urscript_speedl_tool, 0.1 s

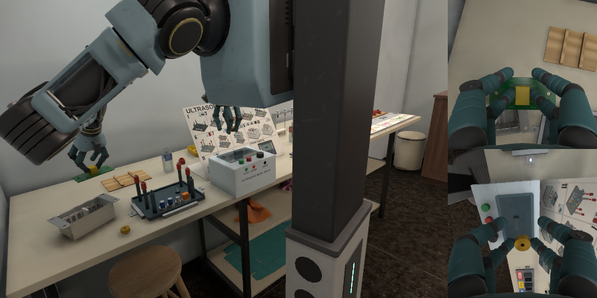R 0 242 934, 0 100 0, -54 0 84, 40, tips 18 -28 131, 19 28 131, -19 19 133, -19 -19 133. L -448 296 807, -38 86 34, 67 0 74, 23, tips 18 20 131, 19 -20 131, -19 -17 133, -19 17 133. Base. Camera 453, -2 32 95, 100 7 0

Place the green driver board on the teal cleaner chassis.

speedl(in_tool([-0.003, 0.003, 0.001, 0.00, 0.00, 0.00]), a=5) # right
rq_move(164) # right
set_thumb([0.000, 0.000, 0.000]) # right
set_index([0.000, 0.000, 0.000]) # right
set_middle([0.000, 0.000, 0.000]) # right
set_ring([0.000, 0.000, 0.000]) # right
speedl(in_tool([-0.116, 0.185, -0.085, -0.13, -0.03, 0.25]), a=5) # left
rq_move(202) # left
set_thumb([0.000, 0.000, 0.000]) # left
set_index([0.000, 0.000, 0.000]) # left
set_middle([0.000, 0.000, 0.000]) # left
set_ring([0.000, 0.000, 0.000]) # left
set_base([0.000, 0.000, 0.00])
